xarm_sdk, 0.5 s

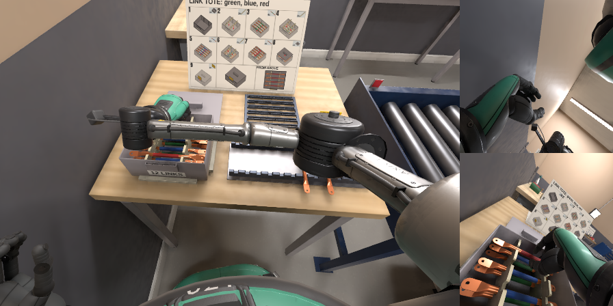R 539 70 79, 32 -9 -94, 89 -31 34, 5, tips 14 32 125, 15 61 126, 7 42 73, -10 39 64, -21 39 58. L 205 245 193, 65 -45 61, -16 -87 -46, 21, tips 15 -29 124, 21 -64 126, 4 -65 125, -12 -65 122, -28 -67 110. Base. Head -10 49. Camera 114 -13 482, 58 -11 -81, -17 -99 1
right.set_servo_cartesian([538.6, 70.4, 79.3, 160.4, -1.4, 71.5])
right.set_gripper_position(41)
right.move_thumb(14.4, 32.3, 124.9)
right.move_index(15.3, 61.5, 125.5)
right.move_middle(6.6, 42.3, 72.7)
right.move_ring(-10.0, 39.3, 64.4)
right.move_little(-21.2, 38.6, 58.0)
left.set_servo_cartesian([205.0, 244.8, 192.6, -37.0, -39.7, -165.0])
left.set_gripper_position(184)
left.move_thumb(15.1, -28.9, 124.3)
left.move_index(21.0, -64.5, 125.6)
left.move_middle(4.1, -65.0, 125.4)
left.move_ring(-12.4, -65.3, 121.7)
left.move_little(-27.8, -67.4, 109.6)
base.move(0.0, 0.0, 0.0)
head.move(-9.6, 48.7)

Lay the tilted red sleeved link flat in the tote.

right.set_servo_cartesian([482.1, 83.8, 112.0, 175.0, -0.6, 74.1])
right.set_gripper_position(46)
right.move_thumb(14.5, 32.6, 125.0)
right.move_index(15.1, 61.2, 125.5)
right.move_middle(6.6, 43.5, 74.0)
right.move_ring(-9.9, 39.5, 65.4)
right.move_little(-21.4, 38.6, 59.7)
left.set_servo_cartesian([205.0, 244.8, 192.7, -37.0, -39.7, -164.9])
left.move_thumb(15.2, -29.0, 124.4)
left.move_little(-27.8, -67.3, 109.6)
